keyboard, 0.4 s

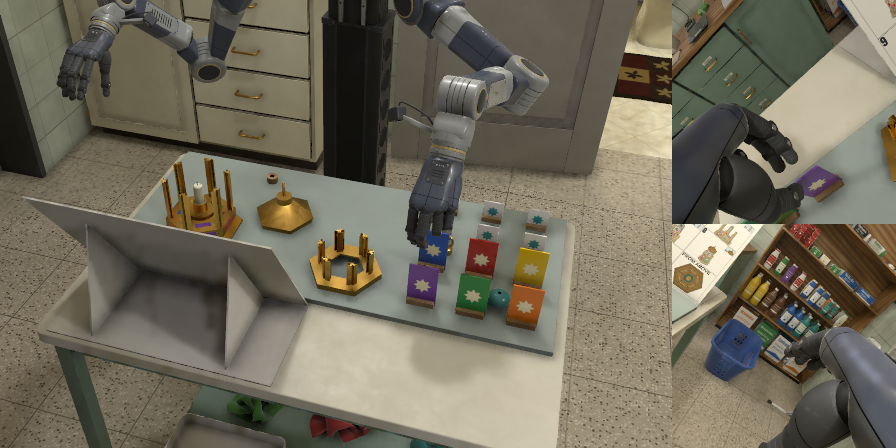R -531 809 1459, -11 90 -41, -23 -43 -87, 96, tips 15 -12 123, 21 106 124, 4 106 125, -13 107 122, -28 104 102. L 152 813 984, 1 100 -1, 39 1 92, 18, tips 15 -30 124, 23 -63 125, 6 -63 125, -10 -40 66, -21 -39 60. Base. Camera 1813, 0 63 78, 100 -1 0

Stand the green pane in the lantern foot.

L> d71 f15 s34 q4
